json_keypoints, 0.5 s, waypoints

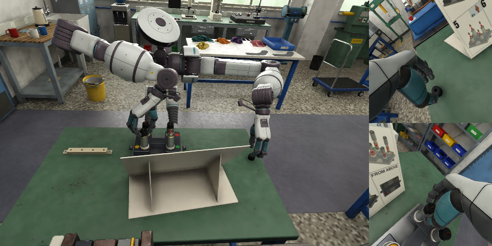R 694 -59 148, -1 0 -100, 35 -94 0, 33, tips 21 32 153, 35 85 154, 9 86 154. L 727 455 63, 0 0 -100, -100 0 0, 39, tips 22 -28 153, 33 -87 155, 9 -88 155. Base. Camera 1422 32 717, -81 9 -58, 7 100 6
{"right": {"points": [694.7, -58.7, 268.1, 684.4, -34.2, 148.1, 703.0, -83.9, 148.1], "thumb": [21.2, 32.2, 153.4], "index": [34.6, 85.1, 154.4], "middle": [8.5, 86.2, 154.3]}, "left": {"points": [726.7, 454.9, 183.5, 697.2, 454.5, 63.5, 756.2, 454.7, 63.5], "thumb": [22.1, -28.3, 152.7], "index": [33.3, -87.5, 154.5], "middle": [8.9, -88.2, 154.8]}, "base": [0.0, 0.0, 0.000]}

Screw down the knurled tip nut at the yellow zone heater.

{"right": {"points": [691.6, -61.0, 268.4, 662.1, -56.9, 148.4, 721.1, -65.2, 148.4], "thumb": [21.3, 28.4, 153.4], "index": [33.8, 87.4, 154.4], "middle": [8.5, 89.2, 154.3]}, "left": {"points": [726.8, 454.3, 183.6, 697.3, 454.0, 63.6, 756.2, 454.2, 63.6], "thumb": [21.9, -28.2, 152.7], "middle": [8.2, -88.8, 154.1]}, "base": [-0.1, 0.1, 0.000]}
